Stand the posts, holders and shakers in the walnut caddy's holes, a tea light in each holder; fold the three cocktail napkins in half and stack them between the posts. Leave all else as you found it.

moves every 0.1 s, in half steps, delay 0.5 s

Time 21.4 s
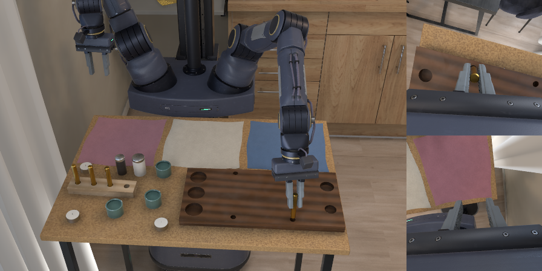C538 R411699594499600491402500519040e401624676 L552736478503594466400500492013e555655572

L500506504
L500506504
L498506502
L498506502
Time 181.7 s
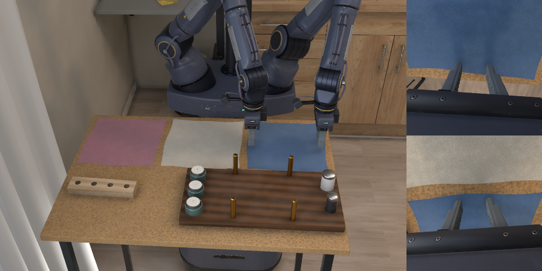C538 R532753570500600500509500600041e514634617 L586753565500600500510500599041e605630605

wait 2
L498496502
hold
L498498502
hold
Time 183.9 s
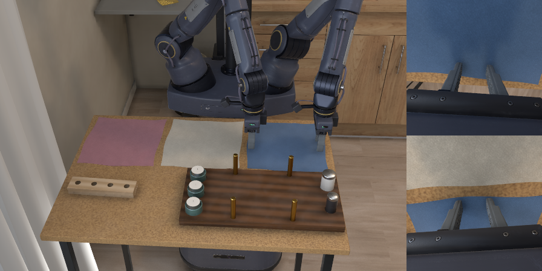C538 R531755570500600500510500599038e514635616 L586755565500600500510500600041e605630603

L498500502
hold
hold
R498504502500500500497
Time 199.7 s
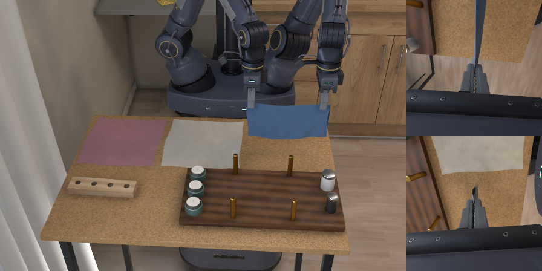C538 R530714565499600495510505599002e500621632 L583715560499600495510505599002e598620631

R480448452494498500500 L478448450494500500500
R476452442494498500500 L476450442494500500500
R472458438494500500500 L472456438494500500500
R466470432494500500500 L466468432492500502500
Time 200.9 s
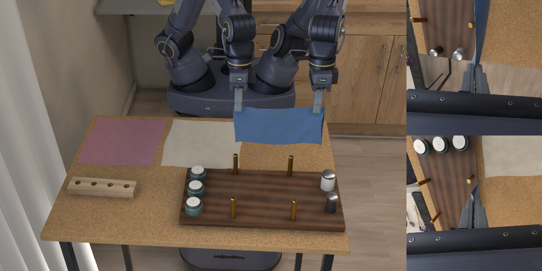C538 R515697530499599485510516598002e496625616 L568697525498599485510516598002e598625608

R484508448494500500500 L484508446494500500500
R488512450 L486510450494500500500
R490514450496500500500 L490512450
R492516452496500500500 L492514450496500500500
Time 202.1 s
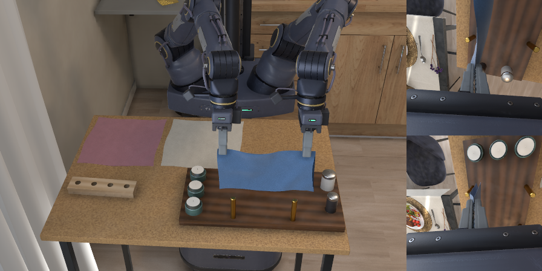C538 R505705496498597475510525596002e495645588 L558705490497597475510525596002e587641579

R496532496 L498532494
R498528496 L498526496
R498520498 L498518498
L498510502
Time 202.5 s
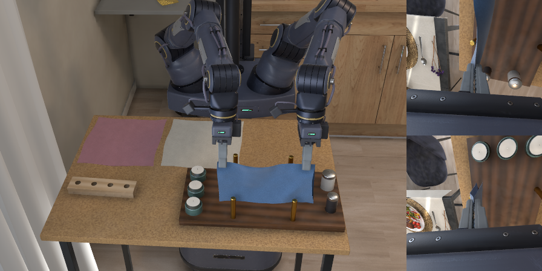C538 R505712492498597475510525596002e495649585 L558712487497597474510526596002e586645575

hold
R498498504
hold
hold
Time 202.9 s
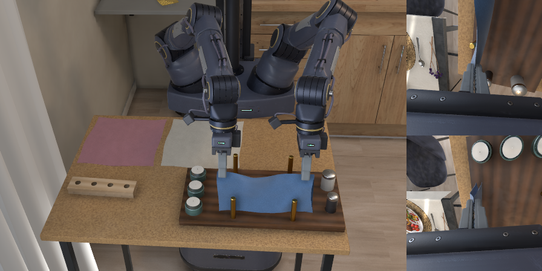C538 R505718490497597474510526596002e495651583 L558718485497597474510526596002e587648573

R500498502
L498498502
hold
hold
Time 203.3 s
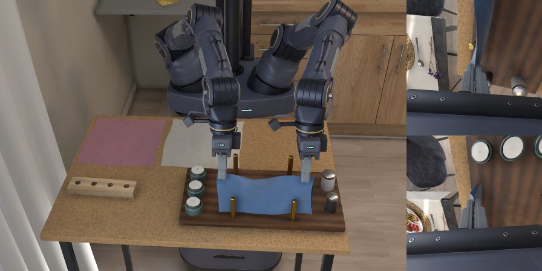C538 R505718491498597474510526596002e495651583 L558718485497597474510526596002e587648573

hold
hold
R498504508 L500504508
R498510512 L500510512
R500512516 L502512514
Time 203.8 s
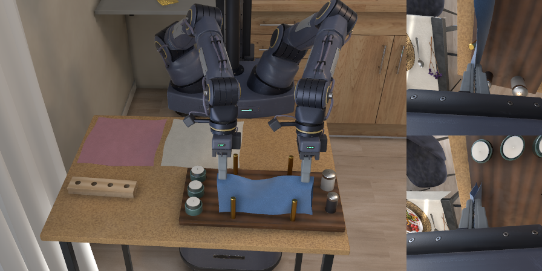C538 R505718491498597474510526596002e495651583 L558718485497597474510526596002e587648573

R500514518 L502514516
R498514518 L502514518
R498514518 L500514518
R500512518 L500512518
R500512518 L500512520
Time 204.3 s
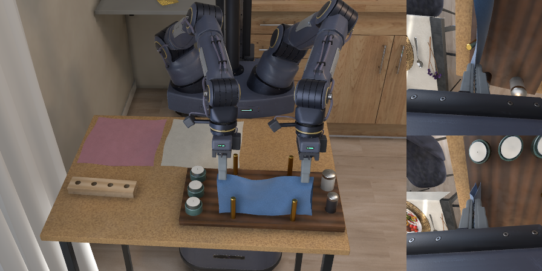C538 R505721492498597474509526596002e496650584 L558720487497597474510526596002e588647574

R500512520 L500512520
R500514522 L500514520
R500514522 L502514522
R500516522e512496508 L502514522
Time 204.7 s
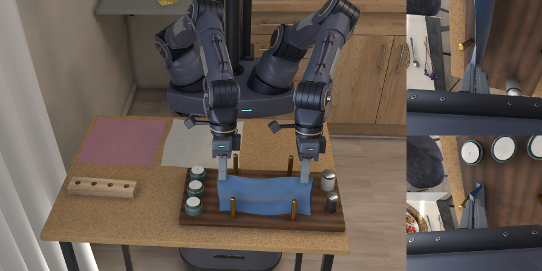C538 R505724496498597474509526596002e497648587 L559724491497597474510526596002e590646575

R500516522 L500514522
R502516522 L500516522
R500516522 L500516522
R500516522 L500516522
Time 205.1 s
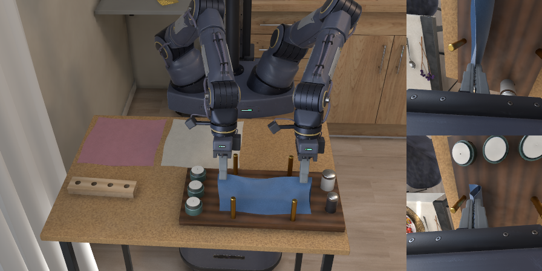C538 R505728500498597474510526596002e498645589 L559727495497597474510526596002e591644577

R500516520 L500516520
R500516520 L500518520
R500518520 L500518520
R500518520 L500518520
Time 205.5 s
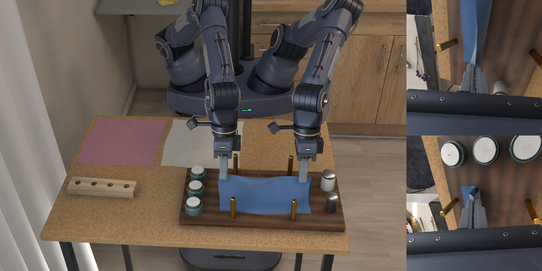C538 R506731504497597474509526596002e500644591 L559731498497597474510526596002e592643579

R500518520 L500516520
R500518520 L500518520
R500518520 L500518518
R500518518 L500518518
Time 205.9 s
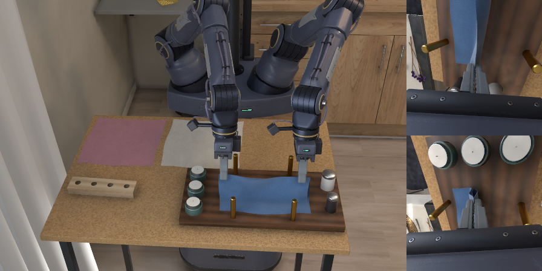C538 R506735508498597474510526596002e501643593 L560735502497597474510526596002e593642580

R500518516 L500516516
R500518514 L500516514
R500518514 L500518514
R500516514 L500516514
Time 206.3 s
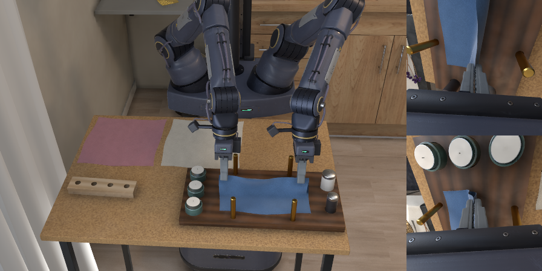C538 R507740512497597474509526596002e502642594 L560740506497597474510526596002e593642580

R500516514 L500514512
R500512510 L498512510
hold
L498502504
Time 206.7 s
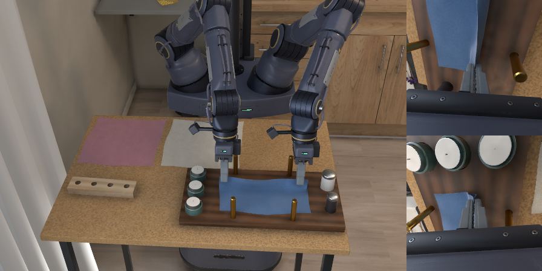C538 R507743514498597474510526596002e503643594 L560743509497597474510526596002e593642580

hold
hold
R498498504 L502502506
R498498506 L502502510
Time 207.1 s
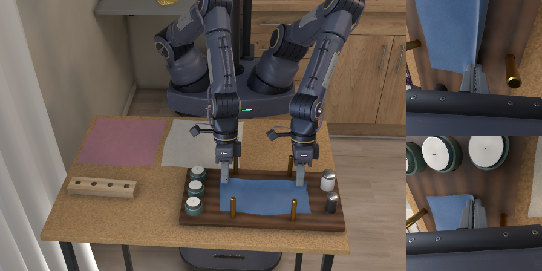C538 R507746516498597474509526596002e503643594 L560746510497596474510526596002e593642580

R500498508 L502504512
R500498508500500500515 L500502508500500500514
R498498506500500500514 L500498506
hold
R498498502
hold
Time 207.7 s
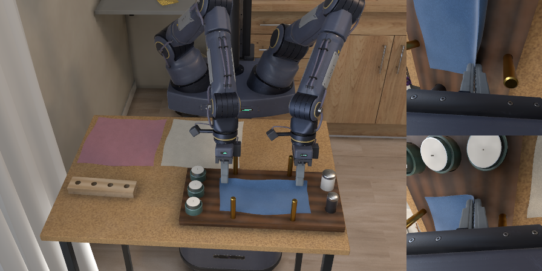C538 R507746517498597474509526596002e503643595 L561746512497597474510526596002e593642581

hold
hold
hold
hold
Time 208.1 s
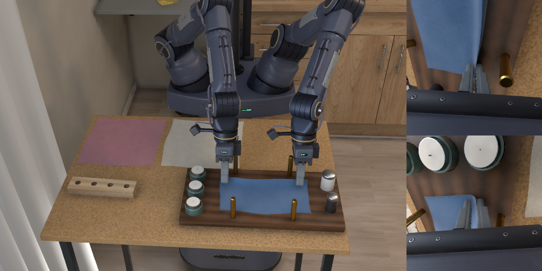C538 R507746517497597474509526596016e503642595 L561747512497597474510526596016e594641581

hold
R500496508 L498494508
R500492514 L498492512
R500490516 L498488516
R500490516 L498488516
R500486514 L498484514
R500480514500500500503 L498480512500498498503
R498474510 L498474510
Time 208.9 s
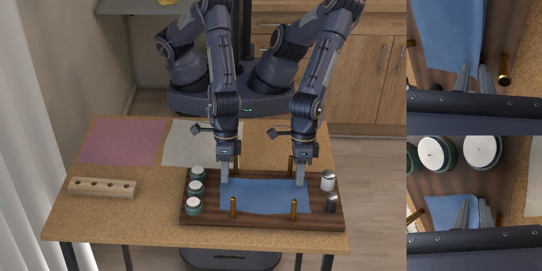C538 R507746519498597474509526596016e503641596 L561746513497597474510526596016e594641582

R498472508500500500505 L500470508500500500505
R500470508 L500468508
R500466508502500500504 L500466508502500500504
R498458506504500500500 L498460508504500500500
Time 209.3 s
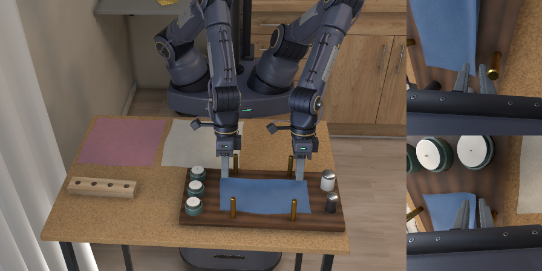C538 R508742522497597474509526596016e503639599 L561742516498597474509526596016e594638585

R498452506504500500504 L498452504504500500504
R500452506504500500500 L498450504506500500500
R500456506506500500500 L500456506506500498500
R498466504 L500466504
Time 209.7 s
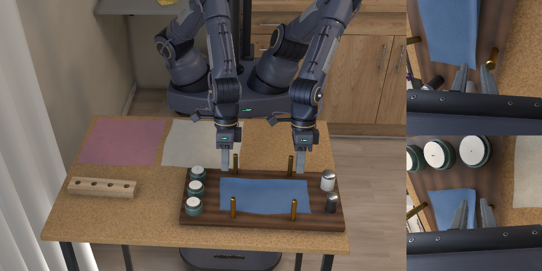C538 R508735523497597475510525596025e502636602 L561735517498597475509525596025e595635588

R498478502 L496478504502500500500
R498488502 L498488502
hold
hold
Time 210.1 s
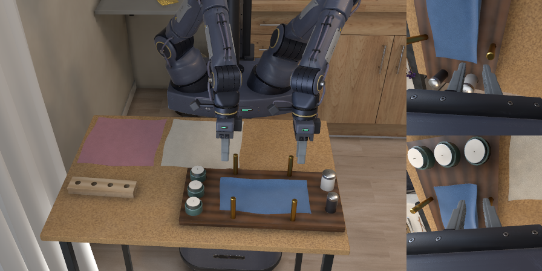C538 R508727523498598478509522597029e500633605 L561727518498598478509522597029e595633592

hold
R494498510502500498503 L492498510500500500503
R486498518502500498504 L486498518502500500504
R476498530504502500500 L476498530
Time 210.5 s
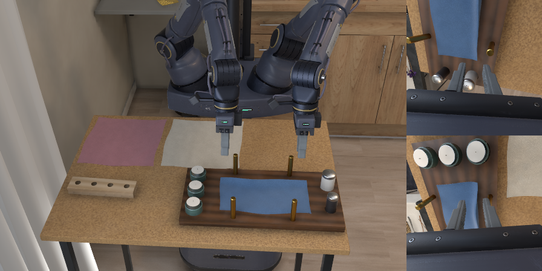C538 R508724523497598479509521597029e500632606 L561724518498598479509521597029e595632593

R468500540504500500507 L468498540504500498508
R456498554506500498500 L456498554506502498500
R448498564508500498505 L448500562508502500505
R440502574508500500500 L440504572508500500500
R436510578508500500500 L436510578508500498500
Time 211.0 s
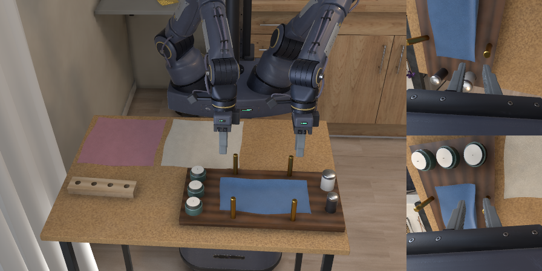C538 R505724527498598481510519598033e498630607 L559724521498598480509520598033e595631594

R436518580510500498500 L434518582508500498500
R436528580510500498503 L434528580510500500503
R438536578510500500500 L436536576510500500500
R438540578510502500500 L438542576510500500500e470510474
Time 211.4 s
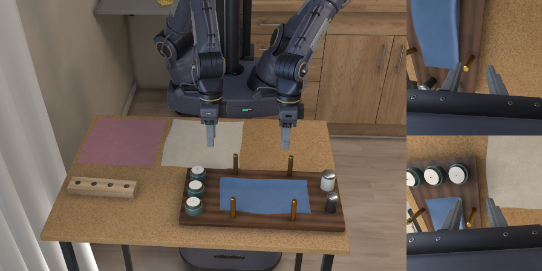C538 R493725542499599486510514599042e490624614 L547725536499599486510514599042e592628596

R440540574508502500500 L442542574508500500500
R442540572508500500503 L444542572508500500503
R450538566508500500500 L448538564508502500500
R456536556506500500500 L456536554506500500500
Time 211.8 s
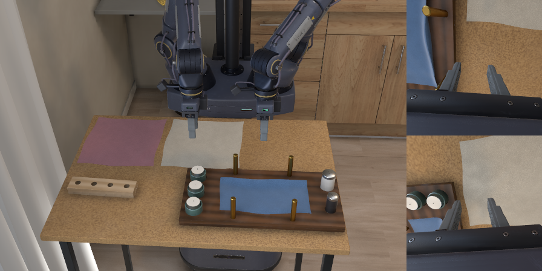C538 R480731558500600493510507599045e481620620 L533731552500600492510508599045e585627595

R470538540504500500500 L470538538504500500500
R482540526504500500500 L482542524
R494542512 L494542510
R500542504 L498542504
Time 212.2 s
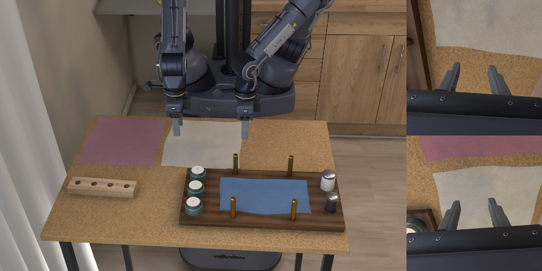C538 R469739571500600498511502599048e474619620 L522739565500600498510502599048e577630590

R500534504 L500534502
R500522502 L500522502
R500510502
R502502502
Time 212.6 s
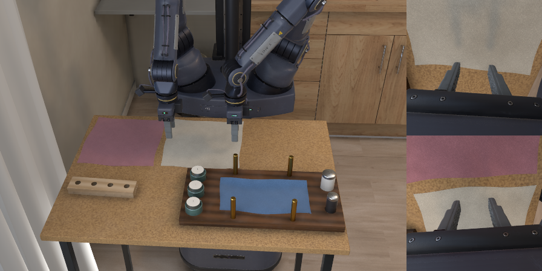C538 R465748577501600501510499599048e472621614 L518748571501600500510500599048e570633585

hold
hold
hold
hold
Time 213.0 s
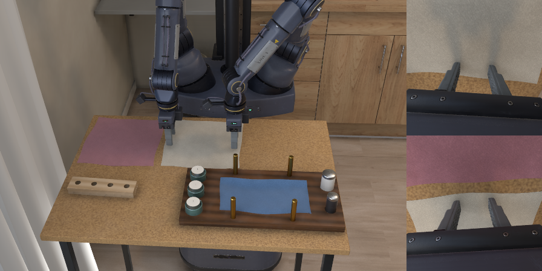C538 R465753577500600501510499599048e472624609 L518754571500600500510500599048e567635582

hold
R502500500
hold
L502500502
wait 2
L500500502
R500502502 L500504502
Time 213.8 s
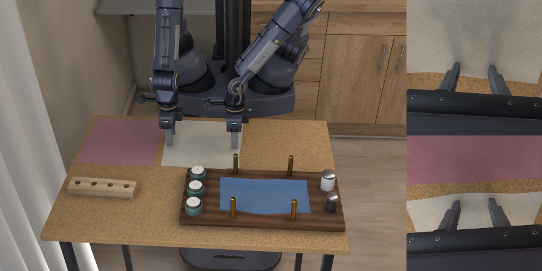C538 R465754577500600501510499599048e472624608 L518754571500600499510500599048e567635582

R500504502 L500506502
R500506502 L500506502
R502504502 L500504502
R502504502 L500506502
R500506502
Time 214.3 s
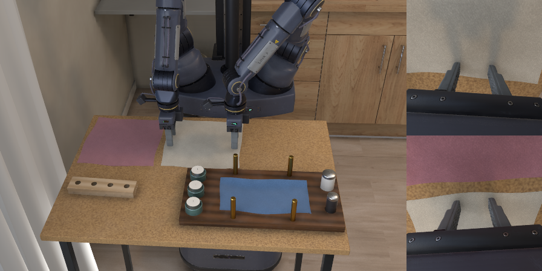C538 R465754577500600501510499599048e472624608 L518754571500600499510500599048e566635582

hold
hold
R502504502 L500504502
hold
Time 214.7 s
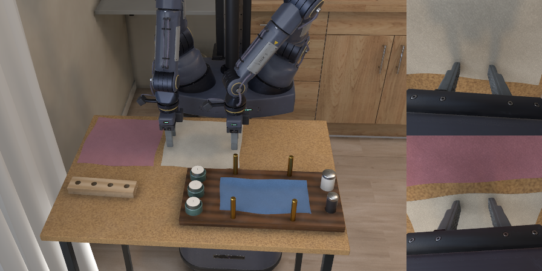C538 R465755577500600500511500599048e472624607 L518755571500600500510500599048e566636582

hold
hold
R500502502
R500502502500498500496 L500504502500500500496
R502504502
R502504502502500498500
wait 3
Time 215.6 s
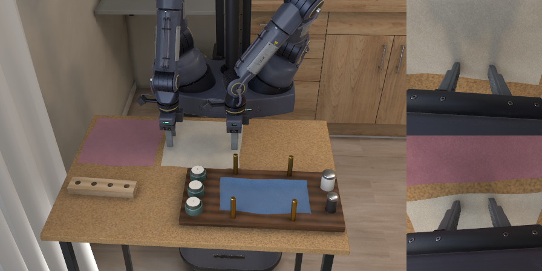C538 R465755577500600500511500599048e472624607 L518755571501600500510500599048e566636582

R500504504502500500496 L500504502500500500495
hold
hold
L502506502
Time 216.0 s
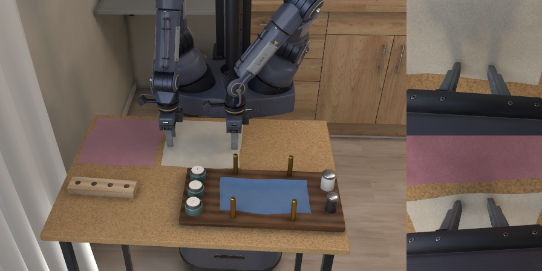C538 R465755577501600500511500599044e472624607 L518755571501600500510500599044e566636582

R500504504500500500496 L502506502500500502496
hold
R502504504502500500497 L502504502500500500500
R502504504502500500490
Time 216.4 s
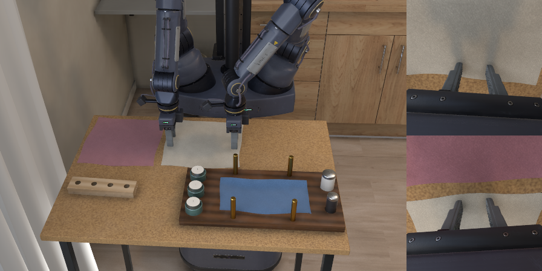C538 R465755577500600500511500599040e472624607 L518755571501600500510500599040e566636582

R500504504502500500497 L500504502500500500495
R500504506502500500505
L500506502
hold
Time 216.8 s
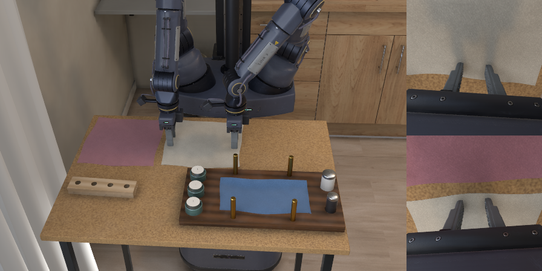C538 R465755577500600500511500599034e472624607 L518755571500600500510500599037e566636582

R500506504
L502504502
R500504502
hold
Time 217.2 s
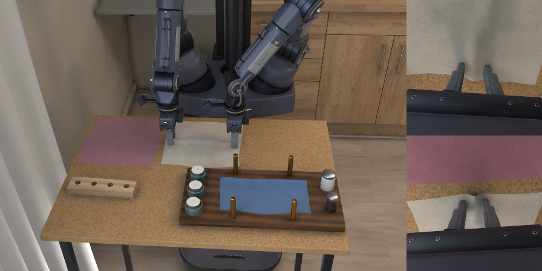C538 R465755577500600500511500599032e473624607 L518755571500600500510500599032e566636582

R500504502500498498496 L500506502500500500496
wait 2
L502504502
L502504502
hold
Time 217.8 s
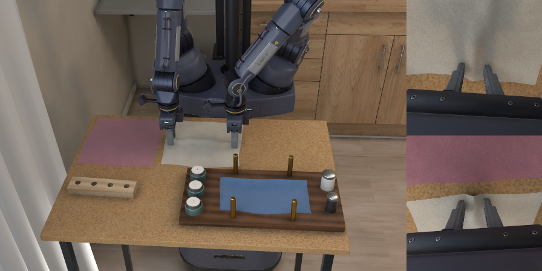C538 R465755577500600500510500599032e472624607 L518755571500600500510500599032e566636582

R500504502502500500496 L502504502500500500495
L502506502
R500504504500502500497
hold
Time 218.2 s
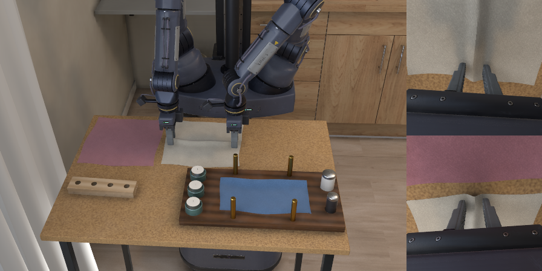C538 R465755577501600500510500600029e472624607 L518755571500600500510500599029e566636582

R502504504502500500497 L502504502500500498495
hold
L502506502500500500500
hold
